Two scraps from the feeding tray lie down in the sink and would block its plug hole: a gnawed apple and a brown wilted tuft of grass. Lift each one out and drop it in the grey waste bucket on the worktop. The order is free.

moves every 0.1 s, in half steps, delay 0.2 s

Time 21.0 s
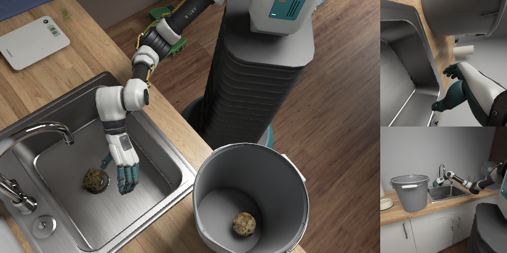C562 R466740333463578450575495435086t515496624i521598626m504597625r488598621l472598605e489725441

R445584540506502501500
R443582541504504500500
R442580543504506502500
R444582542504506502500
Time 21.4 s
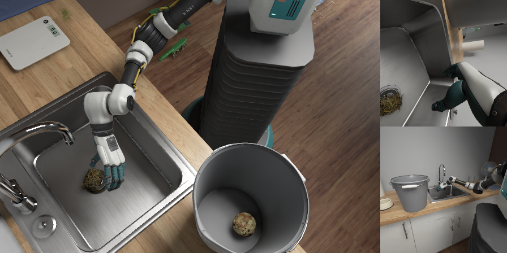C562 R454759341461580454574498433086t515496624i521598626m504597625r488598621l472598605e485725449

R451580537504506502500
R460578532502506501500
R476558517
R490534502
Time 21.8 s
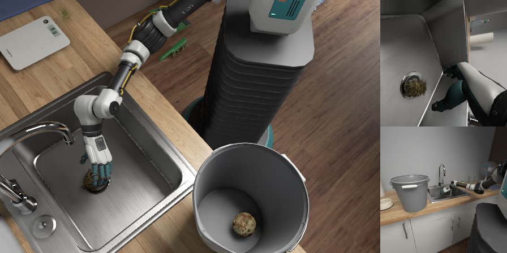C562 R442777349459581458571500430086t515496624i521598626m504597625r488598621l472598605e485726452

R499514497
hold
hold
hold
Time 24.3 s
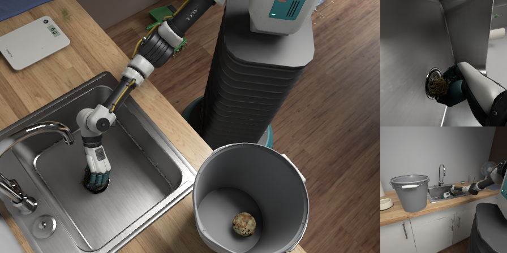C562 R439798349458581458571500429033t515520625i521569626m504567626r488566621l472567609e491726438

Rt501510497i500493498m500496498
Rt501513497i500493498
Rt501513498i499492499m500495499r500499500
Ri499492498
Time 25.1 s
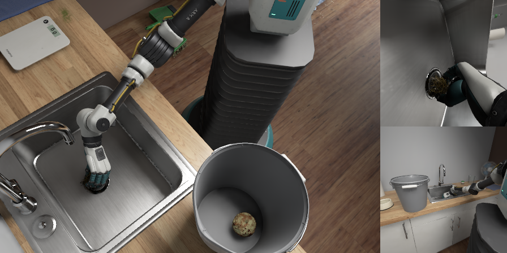C562 R439798349458581458571500429029t515522624i521567626m504566626r488560621l472562609e491726438

R505476504
R508448502
R516424494500498500500
R526408483500496500500
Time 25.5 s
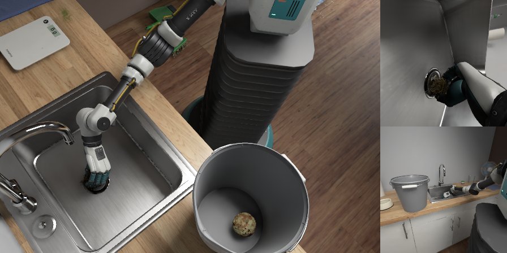C562 R439796349458581458571500429029t516522625i521567626m504565625r488560621l472562609e491727440

R535400473500496500500
R545402466500494500500t499512498
R552404465498494499500
R557408465497496501500
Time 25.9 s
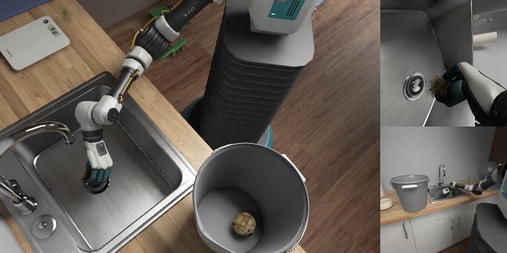C562 R444779346459581458572500431029t516522625i521567626m504565625r488560621l472562609e487727447

R558410466496496500500
R560410467496494498500
R558408468496496498500
R558406468494496499500
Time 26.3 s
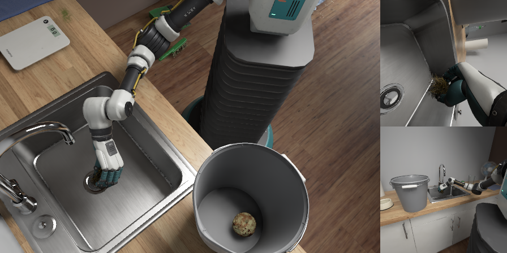C562 R455760338461580455575499433029t515521625i521567625m504565625r488560621l472562609e488727446

R557406470495496497500
R553402472495498497500
R552402474495498497500
R552402474493498497500
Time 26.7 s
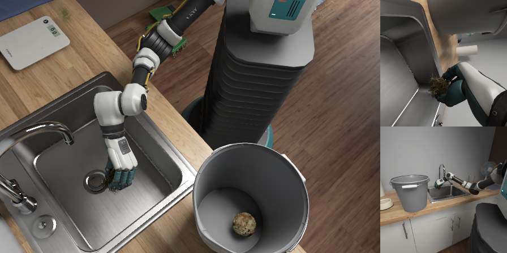C562 R466743331463579451576496435029t515521625i521567625m504565625r488560621l472562609e490726439

R552402474494498495500
R551402478494498495500
R552402479494498495500
R556404480494498495500
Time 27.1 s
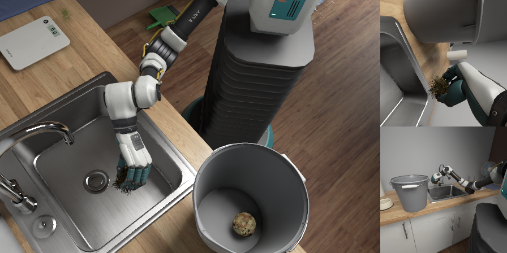C562 R478721325466578447577491437029t515521625i521567625m504565625r488560621l472562609e495723429

R558404481494498495500
R561406483494498495500
R566408483494498495500
R570414483495498493500
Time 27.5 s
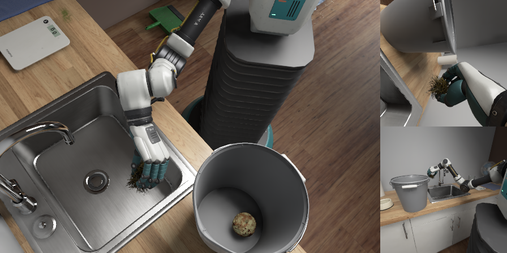C562 R489701320470577443577485438029t515521625i521567625m504565625r488560621l472562609e502717416

R578420482496496494500
R586434482496496494500
R594450481497496492500
R601474480499496493500
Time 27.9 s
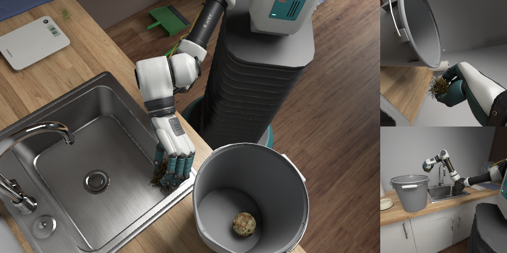C562 R501685316474576440578480440029t515521625i521567625m504565625r488560621l472562609e513710404

R603498479501496494500
R603524480503496493500
R597542482503496493500
R592554484505496494500
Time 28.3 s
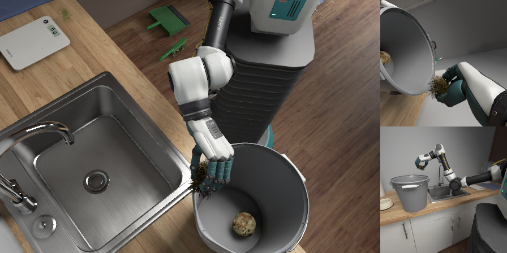C562 R524677310480577439578475443029t515521625i521567625m504565625r488560621l472562609e530707396

R587560486505496494500
R577560488505496494500
R565554494504498495500t500509498i500495499m500497499
R546536497504498497500t500503500i500498500m500499500
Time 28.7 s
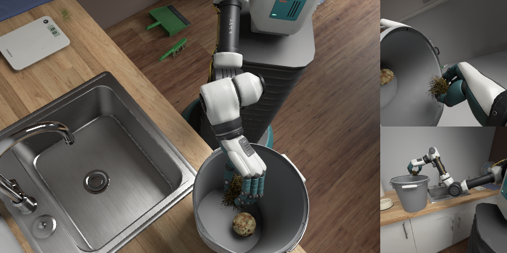C562 R544689307486580441579473444029t515521625i521567625m504565625r488560621l472562609e546712397

R529520499t500499500i500501500m500501500r500501500l500501500
R513508500t500497500i500503500m500503500r500504500l500504500
Rt500495500i500505500m500505500r500506500l500506500
Rt500487499i500515499m500516499r500521500l500518500
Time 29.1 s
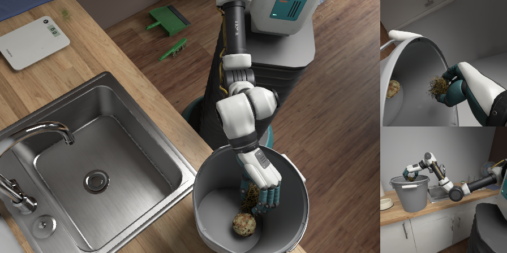C562 R554698305489582443579472445032t515520625i521568626m504566626r488560621l472562609e555716400

Rt500492500i500513500m500514500
Ri500508500r500514500l501512499
Rt501501500i500502500r500505500l500507499
hold
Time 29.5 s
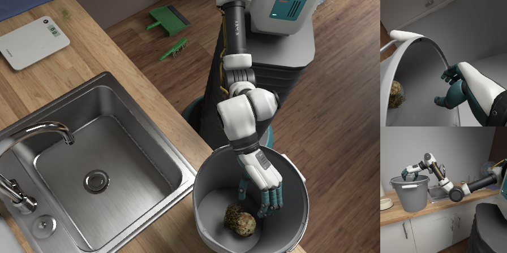C562 R554698305489582443579472445055t514510624i521580625m504579625r488577622l472578610e555716400

hold
hold
hold
hold
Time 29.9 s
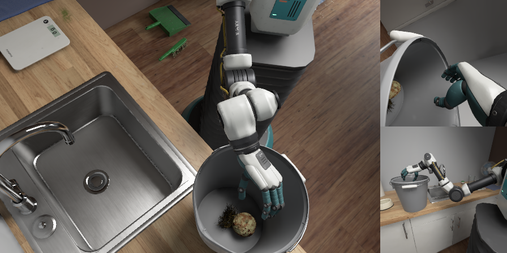C562 R554698305489582443579472445056t515511624i521582625m504582626r487582622l472585609e555716400

hold
R497482505t500489500i500511500m500511500r500512500l500509499
R493464510t500480500i500520500m500523500r500523500l500518494
R489438514498500499500t500480499i500519499m500522499r500519500l500516494
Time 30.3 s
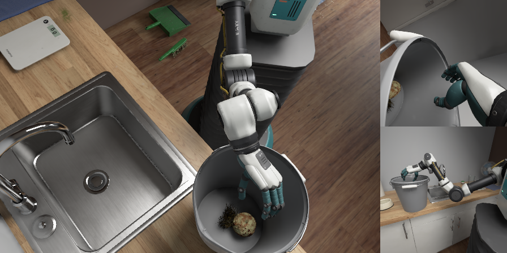C562 R554698305489582443579472445056t515511624i521582625m504582626r487582622l472585609e555716400

R486418520t500486498i500510499
R487406527498500499500i500504499r500505500l500506497
R491404529498500499500
R492412531
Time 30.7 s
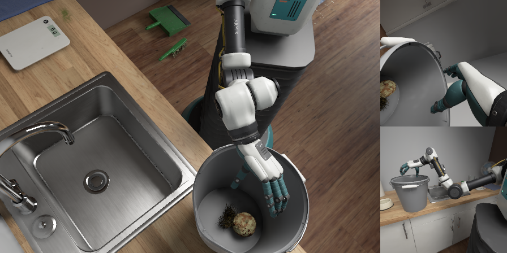C562 R552687307489581443579472445096t515490624i521601626m503605625r487603622l472602604e552711397

R492422531502500501500i500502499
R495442529504500502500
R499462521
R501482512502500501500
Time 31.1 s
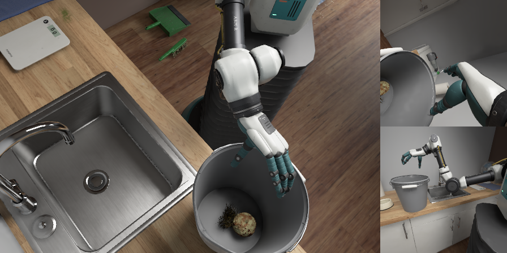C562 R549669313489581442579471445096t515488623i521604625m503606625r487607622l473604603e549701392

hold
R504496502
hold
hold
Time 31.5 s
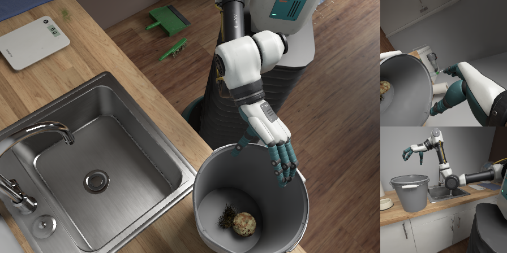C562 R549664316489582444579473445096t515487623i521601626m503606625r487607622l473604603e549697391

hold
hold
hold
hold
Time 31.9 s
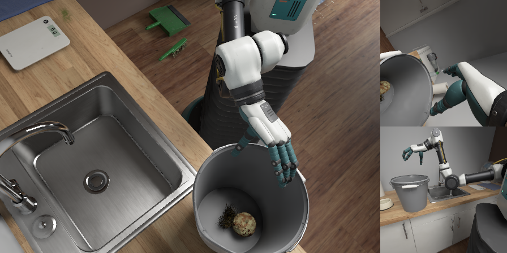C562 R549664316489582444579473445096t515487623i521601626m503606625r487607622l473604603e549697391

hold
hold
hold
hold
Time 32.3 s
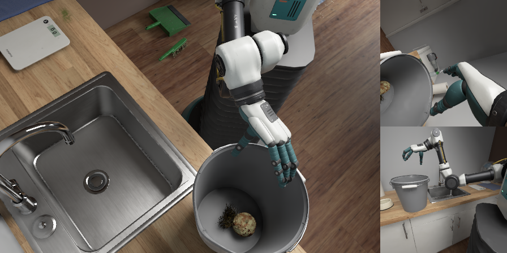C562 R549664316489582444579473445096t515487623i521601626m503606625r487607622l473604603e549697391

done
